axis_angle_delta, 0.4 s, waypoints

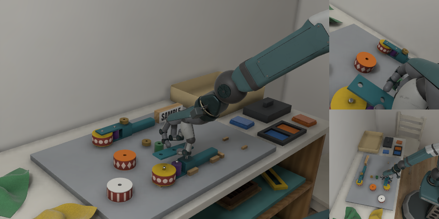R 450 231 901, -4 21 -98, 98 20 0, 16, tips 17 25 107, 18 67 108, 6 45 62. Camera -310 691 1400, 80 -45 -40, -47 -88 4

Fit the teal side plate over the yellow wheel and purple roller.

position: -1.1 -0.2 -0.1; rotation: -0.51 -0.01 0.86 2.1; gripper: 0.1; thumb: 0.0 0.6 -0.3; index: 0.1 -0.7 -0.3; middle: 0.0 0.0 0.0
